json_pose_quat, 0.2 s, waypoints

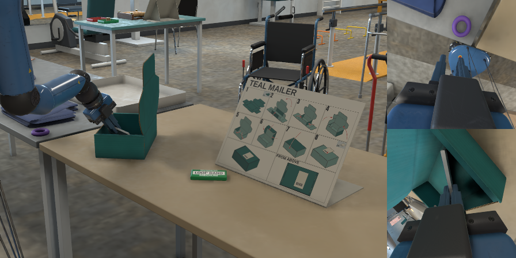R 519 -21 86, 58 0 -82, -82 0 -58, 6. L 350 338 164, 7 3 -100, 14 -99 -2, 26. Base. Camera -432 -1443 639, 64 70 -31, 74 -68 0
{"right": {"position": [0.519, -0.021, 0.086], "rotation": [0.214, -0.674, 0.674, -0.215], "gripper": 0.006}, "left": {"position": [0.350, 0.338, 0.164], "rotation": [0.013, -0.997, -0.071, -0.034], "gripper": 0.026}, "base": [0.000, 0.000, 0.000]}

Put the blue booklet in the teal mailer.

{"right": {"position": [0.500, -0.021, 0.124], "rotation": [0.213, -0.674, 0.674, -0.214], "gripper": 0.000}, "left": {"position": [0.427, 0.277, 0.153], "rotation": [-0.003, -0.997, 0.051, -0.053], "gripper": 0.038}}
